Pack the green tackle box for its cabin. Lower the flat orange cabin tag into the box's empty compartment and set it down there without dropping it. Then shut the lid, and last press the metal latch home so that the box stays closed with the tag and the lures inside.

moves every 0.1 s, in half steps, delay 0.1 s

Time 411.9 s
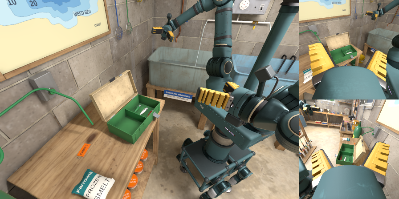C538 R517555480458507409412471538087e601511486 L543555333448507585584519550087e634507321

hold
R500504500 L500504500
R500518500e500518500 L500518500e500518500
R500534500e500536500 L500534500e500536500
R500548500e497546499 L500548500e499546498
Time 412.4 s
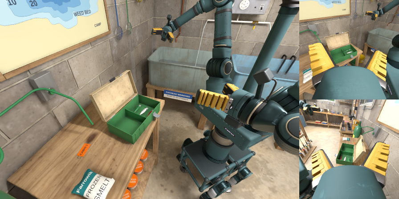C538 R517558480458507409412471538087e600512486 L543557333448507585584519550087e634508321

R498550501e493542498 L500550500e497544497
R500550500e494542500 L500550500e495542497
R500544500e498540501 L500542500e498540501
R500538500e502540499 L500538500e500540500
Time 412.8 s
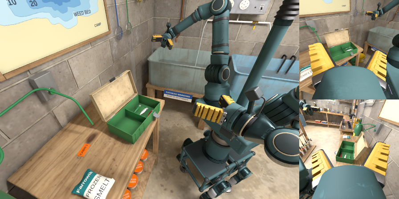C538 R517569480458507409412471538087e599521486 L543568333448507585584519550087e633518320

R500534500e504540501 L500536500e503540501
R500526500e511542503 L500528500e506538505
L500512500e506522505
R501502502
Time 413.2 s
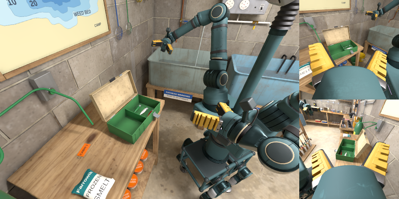C538 R517575480458507409412471538087e600530486 L543575333448507585584519550087e634527321

hold
hold
hold
R488508475501506496495
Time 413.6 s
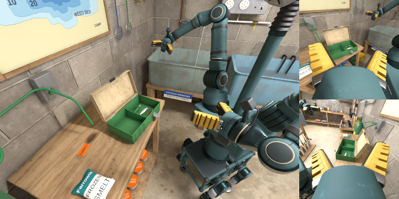C538 R517575480458507409412471538087e601531486 L543574333448507585584519550087e634527321

R475518447501514491488
R464524425501520489500
R458528413502524487483
R455532409502524487500
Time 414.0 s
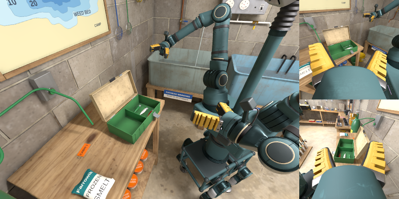C538 R511579468449510415415476548072e603530485 L543575333448507585584519550087e634527321

R454532408502526487492
R451532406502526487500
R453532404501526485491
R454532408501526485500
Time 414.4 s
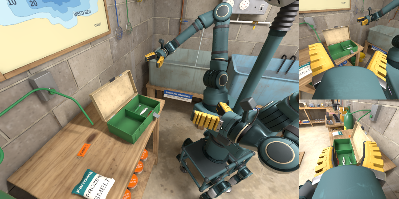C538 R501586448436517425423484562057e603529484 L543574333448507585584519550087e634527321

R453532406501526485490
R457530411502524487500
R458530415502524487491
R458530415502524487500
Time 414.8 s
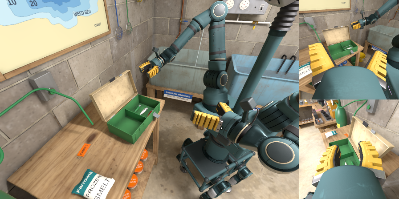C538 R491592429426525438434491575041e592527479 L543575333448507585584519550087e634527321

R458528415502524487489
R466524433503518491500
R483514466503510495500
R491506486499506498500
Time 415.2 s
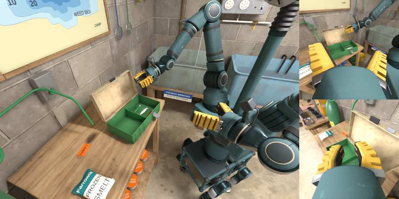C538 R483598413420533450445494583028e579526469 L542575333448507585584519550087e634527321

R495502491
R492502488499502498500
R492504488501504497500
R495504491
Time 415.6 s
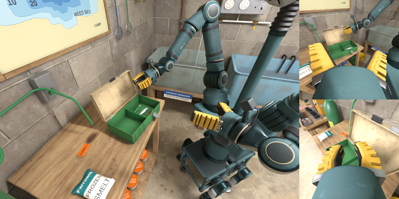C538 R482598411419533451447495585028e576526466 L543575333448507585584519550087e634527321

R495504491500502500500
R494504489499502498500
R494510487499502496500
R494514487499502496500e489496472
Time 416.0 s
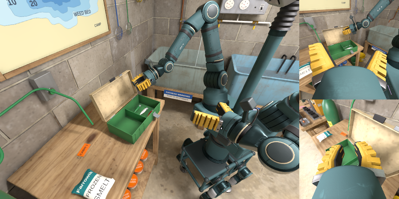C538 R481599409419534453449496586028e574526464 L543575333448507585584519550087e634527321

R494510489499504498500e494492462
R494500487502504499500e503490455
R495494491e508490458
R495496491500504500500e504494467
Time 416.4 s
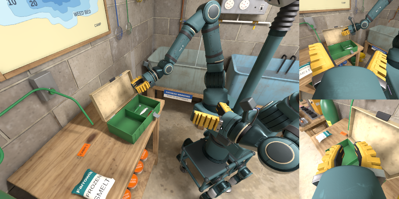C538 R480601406418536455450496587028e573524458 L543575333448507585584519550087e634527321

R493502492e498496473
R493506492501504497500e497498476
R491506486501504497489e497496463
R481514466501508496500e495496403
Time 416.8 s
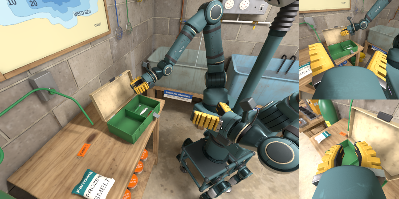C538 R478601404417537457453496588028e573524451 L543575333448507585584519550087e634527321

R468522445501514491500e496504342
R459526429501518491487e502522313
R456530426501520491500e503542317
R451534425503522489500e500560328
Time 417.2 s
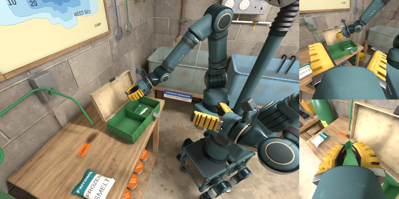C538 R471606393416542466462498592015e572525424 L543575333448507585584519550087e634527321

R443538419502524487500e493570351
R441542420500524487500e482576382
R436548424500522487500e471582402
R432550431501520489500e458580427
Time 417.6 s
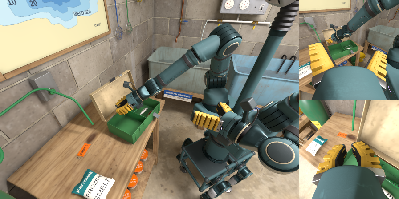C538 R459614376416550480477500597015e570539392 L543575333448507585584519550087e634527321

R430552436501520489500e444576450
R429554441501518489500
R425560448501518491500
R422564460501514491500e411572509
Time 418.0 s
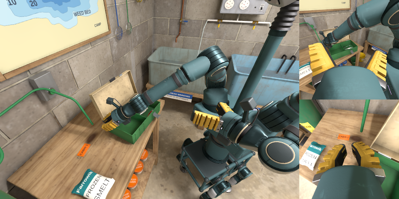C538 R444625362418556493491501600015e559555381 L543575333448507585584519550087e634527321

R423568474500510494500e404570528
R424566493501508496500e409570537
R442552502499504498500e433560527
R459536504
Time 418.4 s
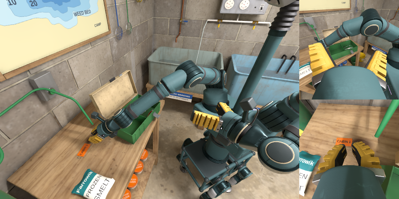C538 R428640357420560499499500600015e540571384 L543575333448507585584519550087e634527321

R480518504500500500500
R492506502
R498500501
hold
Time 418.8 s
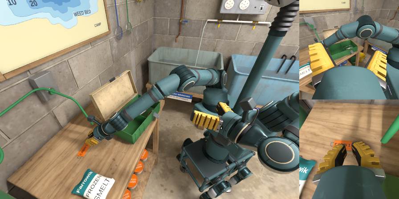C538 R424643357420560500499500600015e534577387 L543575333448507585584519550087e634527321

hold
R472508505
R444514509
R429522514
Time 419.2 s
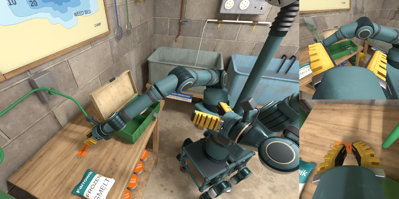C538 R421644358420560500499500600015e532579388 L543574333448507585584519550087e634527321

R428522512
R446524509
R468528506
R484530503
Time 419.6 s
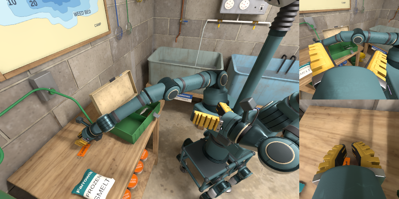C538 R408649360420561500500500600015e521598397 L543575333448507585584519550087e634527321

R492532501
R496522499
hold
hold
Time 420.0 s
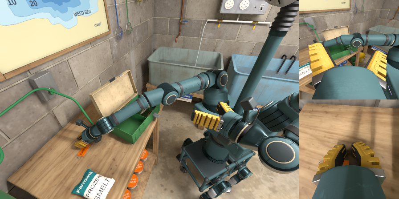C538 R406653361420560499499500600015e519607398 L543574333448507585584519550087e634527321

R509508495500502500500
R520504491500506500500
R534504489499510498500
R546502487499514498500
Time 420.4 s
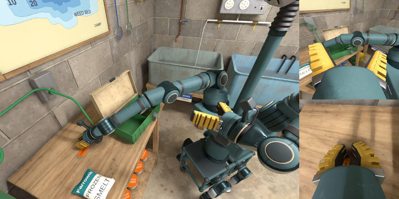C538 R409653360420560502502500600015e520603397 L543575333448507585584519550087e634527321

R554502485502520499500
R562504483502524499500
R567504481502524499500
R569506480502522499500
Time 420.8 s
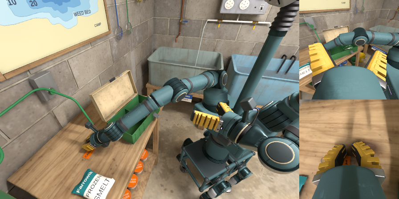C538 R421652357421560513517501599015e528593387 L543575333448507585584519550087e634527321

R569506480502520499500
R567506481501514497500
R555506483501510497500
R539506490
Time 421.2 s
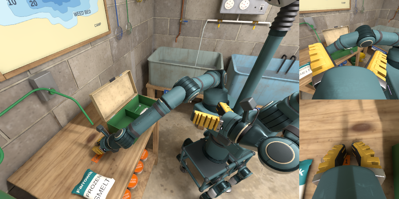C538 R435652352423560522528501596016e538587378 L543574333448507585584519550087e634527321

R521508493
R510508497501502497500
hold
hold
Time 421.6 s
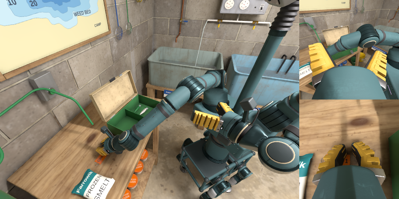C538 R438652351424560524531501595015e541585376 L543574333448507585584519550087e634527321

hold
R498494501501500496500
R497484503499500492500
R493484511495500485500
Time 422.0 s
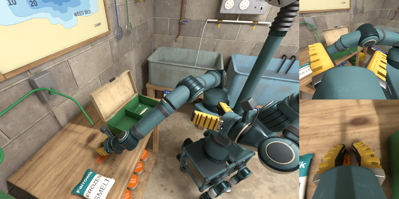C538 R438652351425561524531500595015e541584376 L543575333448507585584519550087e634527321

R492494515492500475500
R490502516490500469500
R492506515490502468500e446504561
R492504515490502468500e447514563
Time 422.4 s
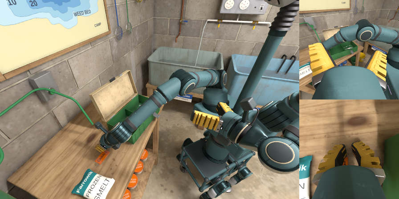C538 R437651354437575521531500595015e534581385 L543575333448507585584519550087e634527321

R492502513490500474500e459518549
R498512507492500482500e477518526
R504518501496500489500e488514510
R517514495
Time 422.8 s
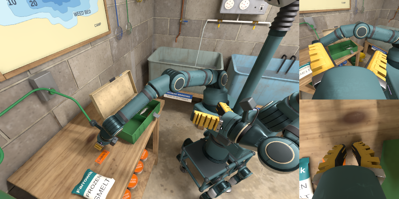C538 R436652356452586516532500595015e525584395 L543574333448507585584519550087e634527321

R531504490
R546502486
R554502485
R556502484
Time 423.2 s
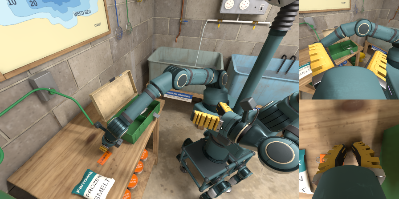C538 R443653354452587516532500595015e527580394 L543575333448507585584519550087e634527321

R553502483
R551502484
R550502484
R544502480
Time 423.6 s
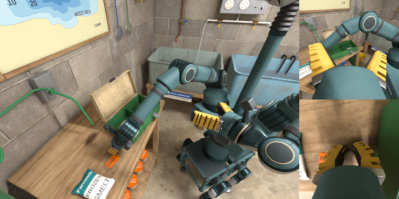C538 R454653351452586516532501595015e533571392 L543575333448507585584519550087e634527321

R536502474
R528504468
R521504462
R512504465
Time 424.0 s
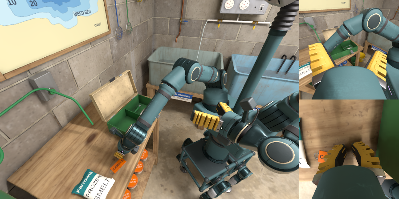C538 R462653345452587516532501595015e538569389 L543574333448507585584519550087e634527321

R505504469
R500502481
hold
hold
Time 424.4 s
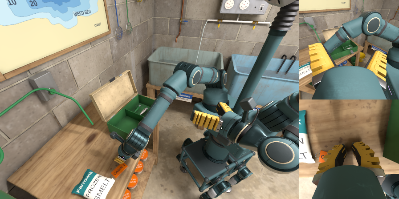C538 R463653340453587516532500595016e538572386 L543575333448507585584519550087e634527321

hold
R500488500500498500500
R501476497500494500500
R503478489500482500500
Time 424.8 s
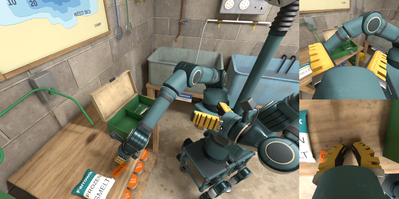C538 R463652339452587515531500595015e538571386 L543575333448507585584519550087e634527321

R506494479500472500500
R506500473500466500500
R508500472500466500500e504492505
R508500472500464500500
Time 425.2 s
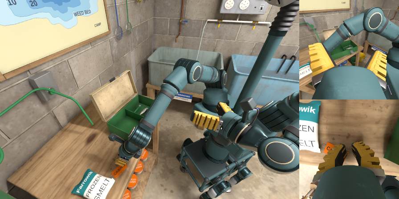C538 R464650335450587505510500599015e538568388 L543575333448507585584519550087e634527321

R510500472500464500500
R507500470500462500500
R507502470498462501500
R508502472498464501500
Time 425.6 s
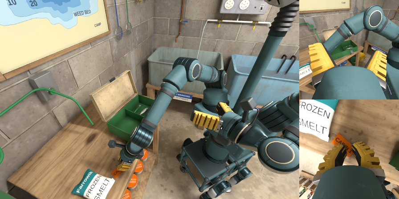C538 R466650329451587492483500599015e538567390 L543574333448507585584519550087e634527321

R510500472500464500500
R508500472500464500500
R508500472500464500500
R508502472500464500500
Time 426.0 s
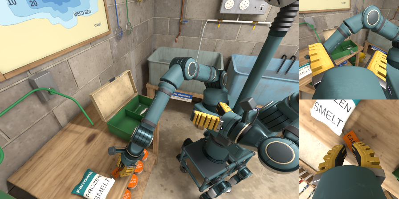C538 R468650323454586479458500591015e535568393 L543575333448507585584519550087e634527321

R510502472500462500500
R508502472499464498500
R508500472499466498500
R507502477500470500500
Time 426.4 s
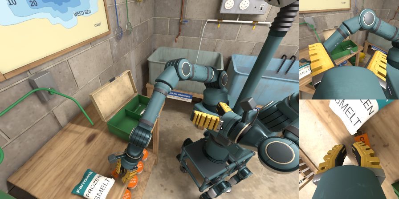C538 R470651317462587468435500576015e530572397 L543575333448507585584519550087e634527321

R505504482498476501500
R499512490498486501500
R494518495
R497514497
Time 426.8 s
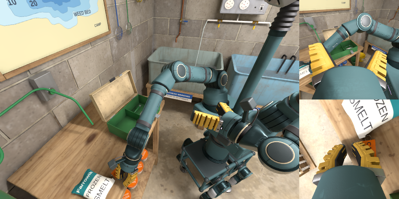C538 R470652313467586462424500565015e527576399 L543575333448507585584519550087e634527321

hold
hold
hold
R493502513
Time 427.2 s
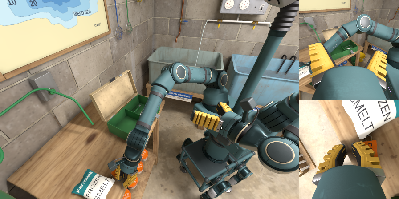C538 R470653313467586462424500566015e526578398 L543575333448507585584519550087e634527321

R489502524
R487502538
R489502543e492482528
R490502543e493482525
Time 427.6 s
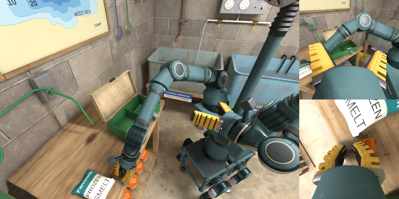C538 R468653318467586462424500565015e525576401 L543575333448507585584519550087e634527321

R491502532e496488520
R493502511502496499500e495502510
R492502494502494499500
R487502492
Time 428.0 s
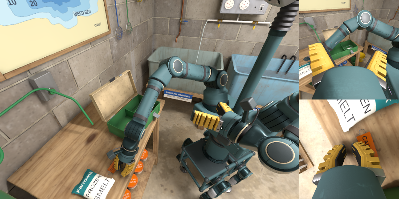C538 R466653323468587462423500564015e524574406 L543574333448507585584519550087e634527321

R481502500500502500500
R473502507500514500500
R468502510500526500500
R462502512500534500500
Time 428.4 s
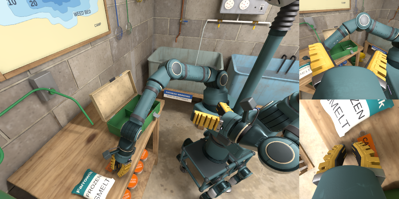C538 R462653324466587464427500569015e523576405 L543574333448507585584519550087e634527321

R458502513500536500500
R460502513498536501500
R462500514498538501500
R466502517501538502500
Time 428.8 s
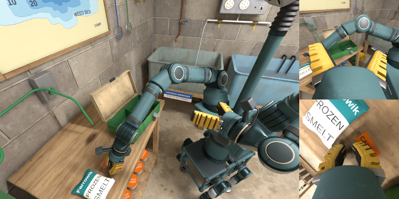C538 R454653327458587473448501585015e525578400 L543575333448507585584519550087e634527321

R468502518500538500500
R469502520500538500500
R471504520500536500500
R473504521500536500500
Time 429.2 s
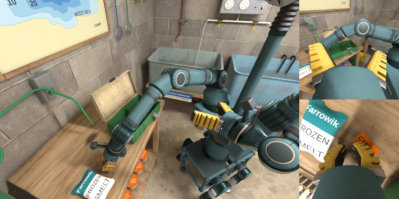C538 R447653331452587486473500596015e526582395 L543575333448507585584519550087e634527321

R474504523500538500500
R476504524500538500500
R476506524500536500500
R480506523500534500500
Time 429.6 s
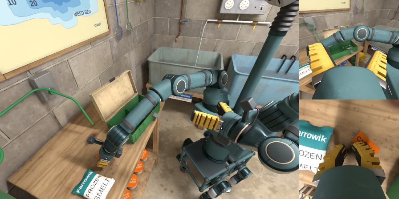C538 R442653336450587500501500600015e526588391 L543575333448507585584519550087e634527321

R484506522500530500500
R488506516500522500500
R491506511500514500500
R494506508500508500500
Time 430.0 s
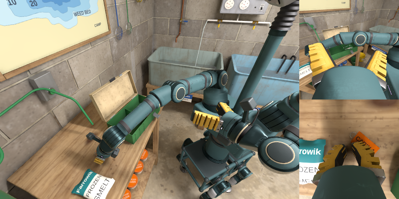C538 R439653339451586510520500598015e526596389 L543574333448507585584519550087e634527321

hold
hold
hold
R499492496500496500500
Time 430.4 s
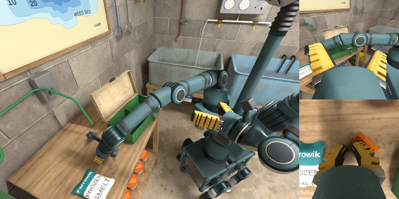C538 R439653340451586512523500597015e526598388 L543574333448507585584519550087e634527321

R500480494500492500500
R499480492498482501500
R499492492499474503500
R498500492499468503500e499462517
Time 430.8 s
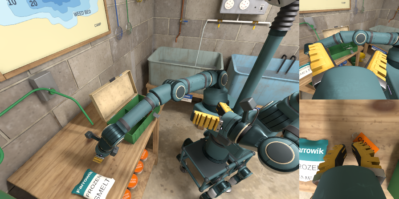C538 R439650339450586507514500599015e526594389 L543574333448507585584519550087e634527321

R498502492499466503500
R498500492499464503500
R498500492499464503500
R498502492499464503500
